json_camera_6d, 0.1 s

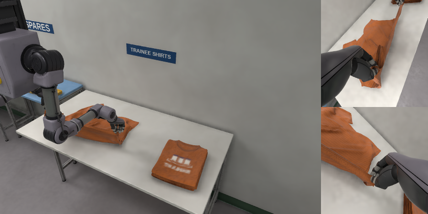R -297 165 1524, -4 89 45, 32 -41 85, 0, tips 15 46 121, 22 59 125, 5 59 125, -11 54 121, -30 55 109. L -800 23 1617, -14 96 22, -86 -1 -51, 0, tips 16 -49 120, 21 -58 126, 5 -58 126, -11 -52 121, -29 -53 109. Base. Camera 1900, 2 -85 -53
{"right": {"position": [-0.297, 0.165, 1.524], "rotation": [-0.947, -0.180, 0.266, 0.318, -0.413, 0.854], "gripper": 0.000, "thumb": [0.015, 0.046, 0.121], "index": [0.022, 0.059, 0.125], "middle": [0.005, 0.059, 0.125], "ring": [-0.011, 0.054, 0.121], "little": [-0.030, 0.055, 0.109]}, "left": {"position": [-0.800, 0.023, 1.617], "rotation": [0.494, 0.265, -0.828, -0.857, -0.009, -0.515], "gripper": 0.000, "thumb": [0.016, -0.049, 0.120], "index": [0.021, -0.058, 0.126], "middle": [0.005, -0.058, 0.126], "ring": [-0.011, -0.052, 0.121], "little": [-0.029, -0.053, 0.109]}, "base": [0.000, 0.000, 0.000]}

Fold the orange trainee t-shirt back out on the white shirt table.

{"right": {"position": [-0.298, 0.166, 1.523], "rotation": [-0.947, -0.180, 0.266, 0.318, -0.413, 0.853], "gripper": 0.000, "thumb": [0.019, 0.066, 0.111], "index": [0.021, 0.043, 0.119], "middle": [0.005, 0.050, 0.121], "ring": [-0.011, 0.053, 0.121], "little": [-0.030, 0.055, 0.109]}, "left": {"position": [-0.801, 0.024, 1.616], "rotation": [0.495, 0.265, -0.828, -0.857, -0.008, -0.515], "gripper": 0.000, "thumb": [0.019, -0.066, 0.111], "index": [0.019, -0.040, 0.118], "middle": [0.005, -0.050, 0.122], "ring": [-0.011, -0.052, 0.121], "little": [-0.030, -0.053, 0.109]}, "base": [-0.049, 0.000, 0.000]}
